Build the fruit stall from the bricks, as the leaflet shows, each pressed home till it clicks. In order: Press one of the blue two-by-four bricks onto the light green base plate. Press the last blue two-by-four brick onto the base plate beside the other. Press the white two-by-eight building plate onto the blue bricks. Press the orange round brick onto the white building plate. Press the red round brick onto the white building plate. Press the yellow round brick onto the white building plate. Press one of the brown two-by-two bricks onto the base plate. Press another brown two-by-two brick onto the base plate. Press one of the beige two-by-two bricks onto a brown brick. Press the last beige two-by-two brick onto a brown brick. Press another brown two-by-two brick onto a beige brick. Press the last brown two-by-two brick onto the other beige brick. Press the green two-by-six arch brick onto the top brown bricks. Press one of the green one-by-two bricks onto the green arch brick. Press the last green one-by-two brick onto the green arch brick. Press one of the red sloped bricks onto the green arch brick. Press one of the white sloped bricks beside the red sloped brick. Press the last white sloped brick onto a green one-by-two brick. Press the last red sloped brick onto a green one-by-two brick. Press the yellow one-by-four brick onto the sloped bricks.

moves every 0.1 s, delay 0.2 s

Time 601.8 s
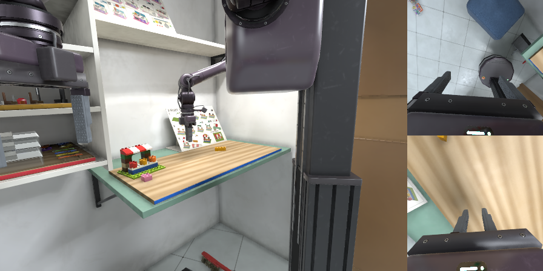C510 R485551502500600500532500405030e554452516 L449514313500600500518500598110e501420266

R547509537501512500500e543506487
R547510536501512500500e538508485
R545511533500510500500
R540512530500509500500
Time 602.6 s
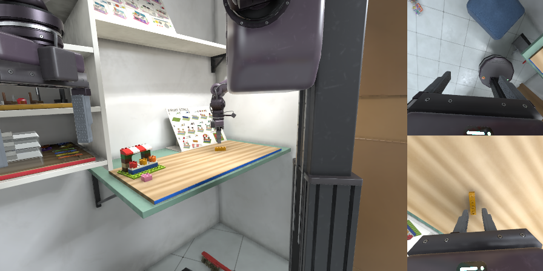C510 R521562530500600499503499400030e580454507 L449514313500600500518500598110e501420266

R501499499501500500500
hold
hold
R500499499
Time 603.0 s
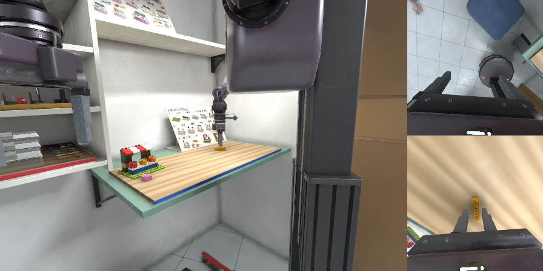C510 R522564531500600500502500400030e580454507 L449514313500600500518500598110e501420266

hold
R499499498
R499499497
hold
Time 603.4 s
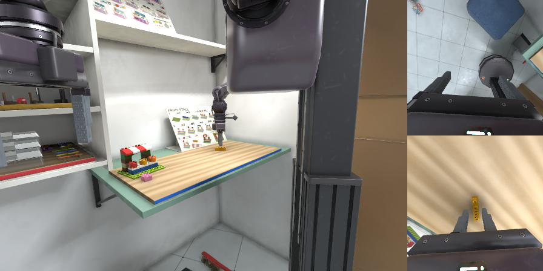C510 R522563531500600500502500400030e580454507 L449514313500600500518500598110e501420266

hold
R500501499
R501507500
R502514500
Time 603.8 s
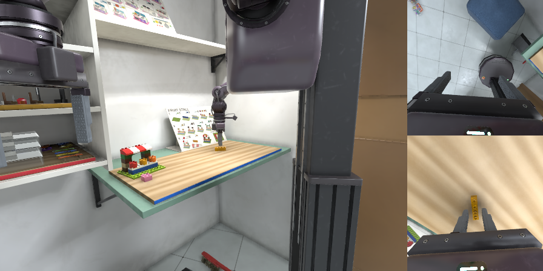C510 R522564530500600500502500400030e580454507 L449514313500600500518500598110e501420266

R501515500500501500500
R501512500
R501506499
hold
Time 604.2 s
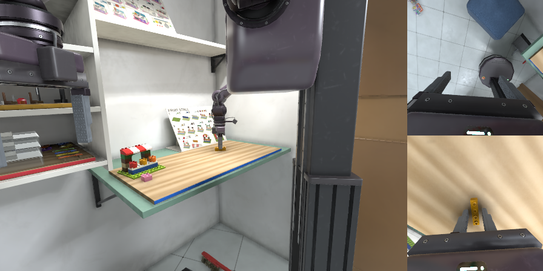C510 R522570530500600500501500400030e576454509 L449514313500600500518500598110e501420266

hold
R501499499500500500470
hold
hold
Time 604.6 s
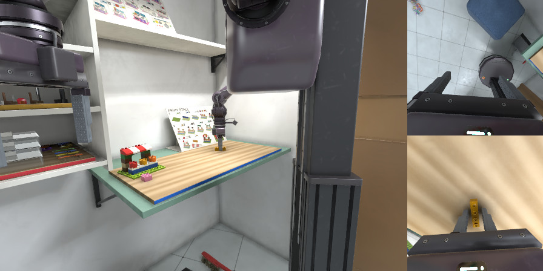C510 R522570530500600500501500400030e576454509 L449514313500600500518500598110e501420266

hold
hold
hold
hold
R500500500
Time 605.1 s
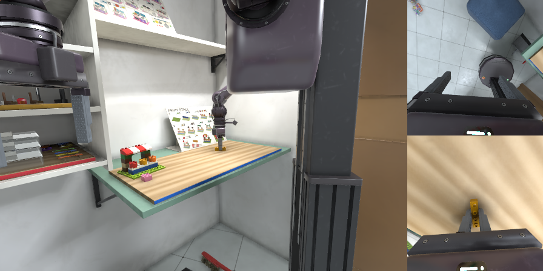C510 R522570530500600500501500400015e576454509 L449514313500600500518500598110e501420266

hold
R500501499e496497502
hold
hold
hold
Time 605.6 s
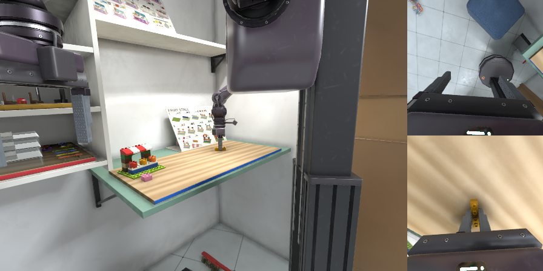C510 R522570530500600500501500400015e575454510 L449514313500600500518500598110e501420266

R499487498
R496473496500498500500
R484467487500495500500
R469468477500492500500
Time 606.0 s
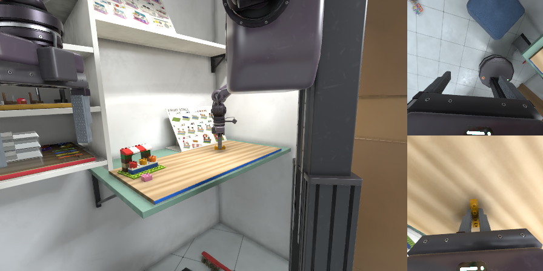C510 R521565530500600500503500400015e578453508 L449514313500600500518500598110e501420266

R458476470500489500500
R452485466500488500500
R451488466500488500500
R452488465500487500500
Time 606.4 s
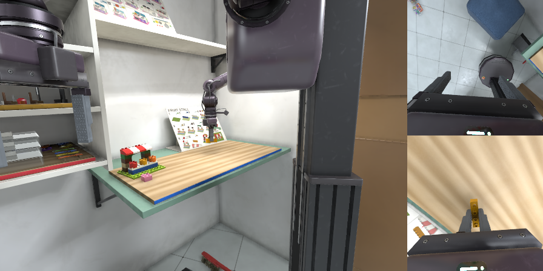C510 R503554518500600500518500402015e569452512 L449514313500600500518500598110e501420266

R452488465500487500500
R452488465500488500500
R452488465499488500500
R452488465500487500500e443493497
